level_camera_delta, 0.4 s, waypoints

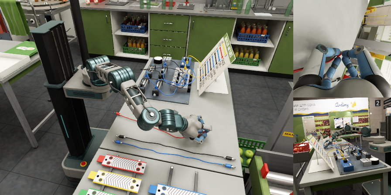R 267 694 690, 74 57 35, 67 -58 -47, 13, tips 0 -21 155, 12 0 152, 0 12 152, -18 0 154. Base. Camera 1584, 0 59 81, 100 1 0

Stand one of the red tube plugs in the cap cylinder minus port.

R500497501500500500503t500501500i504500503m500504503r501500500 B500500500
